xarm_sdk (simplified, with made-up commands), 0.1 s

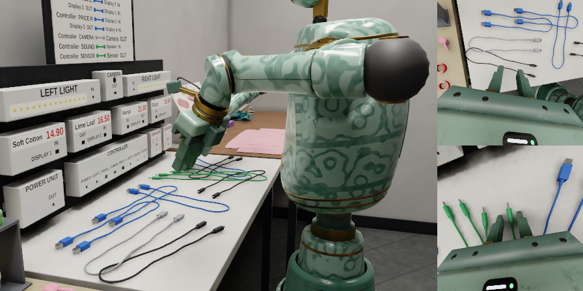R 483 -292 16, 50 -11 -86, -23 -97 -1, 28. L 362 351 202, 43 -26 -87, -50 -87 1, 28. Base. Camera 198 1179 425, 11 -97 -22, -99 -11 0
right.set_servo_cartesian([483.0, -291.6, 15.6, -179.3, -31.0, -13.8])
right.set_gripper_position(219)
left.set_servo_cartesian([362.1, 351.0, 201.9, 179.2, -29.8, -29.3])
left.set_gripper_position(218)
base.move(0.0, 0.0, 0.0)

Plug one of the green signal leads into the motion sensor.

right.set_servo_cartesian([483.4, -291.6, 15.2, -179.2, -31.0, -13.8])
right.set_gripper_position(2)
base.move(0.1, 0.0, 0.0)
